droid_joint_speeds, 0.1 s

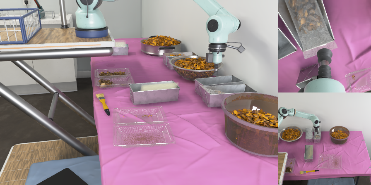R joints 14 75 -48 68 53 53 124, 744 -528 137, 0 -12 -99, -15 -98 12, 40. Camera 245 -1414 479, 18 90 -40, 98 -20 0

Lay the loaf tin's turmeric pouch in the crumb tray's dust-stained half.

[0.13, 0.06, 0.14, -0.36, -0.07, 0.39, 0.12, 0.00]
